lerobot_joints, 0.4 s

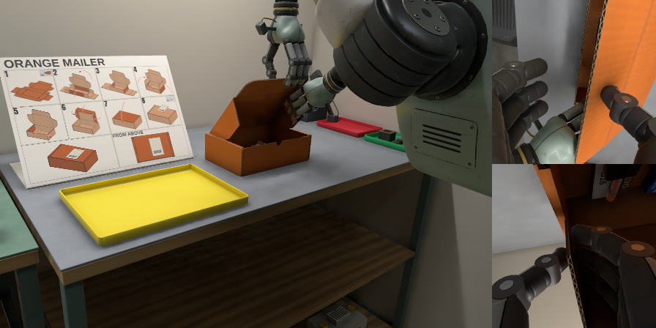R joints 107 33 -109 118 -57 -38 74, 628 -80 126, 73 15 -66, -12 99 10, 1, tips 0 -11 144, 23 7 146, 0 8 146, -23 10 147. L joints 134 4 -124 81 -70 51 -9, 548 33 237, -7 1 -100, 98 16 -6, 50, tips 0 35 145, 23 -33 147, 0 -33 147, -23 -33 147. Torso joints 680. Base. Camera -260 649 367, 79 -51 -33, -53 -85 5
{"right_j1.pos": 106.6, "right_j2.pos": 33.3, "right_j3.pos": -109.0, "right_j4.pos": 117.7, "right_j5.pos": -57.3, "right_j6.pos": -38.1, "right_j7.pos": 73.7, "right_grip.pos": 1, "right_thumb_x.pos": 0.0, "right_thumb_y.pos": -11.1, "right_thumb_z.pos": 144.5, "right_index_x.pos": 23.0, "right_index_y.pos": 6.5, "right_index_z.pos": 146.4, "right_middle_x.pos": 0.0, "right_middle_y.pos": 8.1, "right_middle_z.pos": 146.2, "right_ring_x.pos": -23.0, "right_ring_y.pos": 10.1, "right_ring_z.pos": 146.6, "left_j1.pos": 133.8, "left_j2.pos": 3.7, "left_j3.pos": -124.2, "left_j4.pos": 81.1, "left_j5.pos": -69.8, "left_j6.pos": 51.0, "left_j7.pos": -8.9, "left_grip.pos": 40, "left_thumb_x.pos": 0.0, "left_thumb_y.pos": 35.0, "left_thumb_z.pos": 144.7, "left_index_x.pos": 23.0, "left_index_y.pos": -32.8, "left_index_z.pos": 146.7, "left_middle_x.pos": 0.0, "left_middle_y.pos": -32.9, "left_middle_z.pos": 146.8, "left_ring_x.pos": -23.0, "left_ring_y.pos": -32.9, "left_ring_z.pos": 147.0, "t1.pos": 679.7, "forward.pos": 0.0, "left.pos": 0.0, "turn_left.pos": 0.0}

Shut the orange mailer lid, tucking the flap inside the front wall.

{"right_j1.pos": 113.3, "right_j2.pos": 35.0, "right_j3.pos": -107.5, "right_j4.pos": 125.1, "right_j5.pos": -64.3, "right_j6.pos": -32.8, "right_j7.pos": 80.4, "right_grip.pos": 20, "right_thumb_x.pos": 0.0, "right_thumb_y.pos": -24.4, "right_thumb_z.pos": 144.0, "right_index_x.pos": 23.0, "right_index_y.pos": 21.0, "right_index_z.pos": 146.4, "right_middle_x.pos": 0.0, "right_middle_y.pos": 21.3, "right_middle_z.pos": 146.1, "right_ring_x.pos": -23.0, "right_ring_y.pos": 23.2, "right_ring_z.pos": 146.2, "left_j1.pos": 133.7, "left_j2.pos": 3.9, "left_j3.pos": -124.0, "left_j4.pos": 81.4, "left_j5.pos": -69.7, "left_j6.pos": 50.7, "left_j7.pos": -8.7, "left_grip.pos": 39, "left_thumb_x.pos": 0.0, "left_thumb_y.pos": 34.5, "left_thumb_z.pos": 144.7, "left_index_x.pos": 23.0, "left_index_y.pos": -32.9, "left_index_z.pos": 146.7, "left_middle_x.pos": 0.0, "left_middle_y.pos": -33.0, "left_middle_z.pos": 146.8, "left_ring_x.pos": -23.0, "left_ring_y.pos": -33.0, "left_ring_z.pos": 146.9, "t1.pos": 679.8, "forward.pos": 0.0, "left.pos": 0.0, "turn_left.pos": 0.0}
